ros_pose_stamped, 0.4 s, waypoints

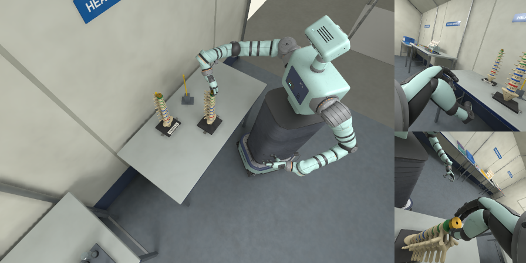R 527 -134 1101, 0 1 -100, -17 99 1, 27, tips 12 19 105, 21 59 106, 6 59 105. L 296 269 872, 37 -85 -39, -93 -31 -20, 34, tips 13 -7 93, 13 -72 93, 5 -37 62. Base. Camera 771 593 2056, -8 -46 -89, -97 24 -4
right_pose: {position: {x: 0.5271, y: -0.1343, z: 1.1005}, orientation: {x: -0.084, y: 0.996, z: 0.005, w: 0.001}}
right_gripper: {position: 0.0268}
right_thumb: {thumb_x: 0.0122, thumb_y: 0.0193, thumb_z: 0.1046}
right_index: {index_x: 0.0206, index_y: 0.0586, index_z: 0.1057}
right_middle: {middle_x: 0.0055, middle_y: 0.0588, middle_z: 0.1054}
left_pose: {position: {x: 0.2965, y: 0.2694, z: 0.8724}, orientation: {x: 0.642, y: -0.531, z: 0.492, w: 0.251}}
left_gripper: {position: 0.0344}
left_thumb: {thumb_x: 0.0128, thumb_y: -0.0071, thumb_z: 0.0932}
left_index: {index_x: 0.0131, index_y: -0.0715, index_z: 0.0934}
left_middle: {middle_x: 0.0051, middle_y: -0.0367, middle_z: 0.0623}
base: {forward: 0.0000, left: 0.0000, turn_left: 0.000}

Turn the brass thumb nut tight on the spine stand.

right_pose: {position: {x: 0.5258, y: -0.1345, z: 1.1006}, orientation: {x: -0.080, y: 0.997, z: 0.001, w: 0.001}}
right_gripper: {position: 0.0192}
right_thumb: {thumb_x: 0.0131, thumb_y: 0.0243, thumb_z: 0.1046}
right_index: {index_x: 0.0196, index_y: 0.0531, index_z: 0.1057}
right_middle: {middle_x: 0.0055, middle_y: 0.0548, middle_z: 0.1054}
left_pose: {position: {x: 0.2956, y: 0.2691, z: 0.8728}, orientation: {x: 0.642, y: -0.532, z: 0.492, w: 0.250}}
left_gripper: {position: 0.0345}
left_thumb: {thumb_x: 0.0136, thumb_y: -0.0071, thumb_z: 0.0928}
left_index: {index_x: 0.0131, index_y: -0.0717, index_z: 0.0934}
left_middle: {middle_x: 0.0051, middle_y: -0.0365, middle_z: 0.0624}
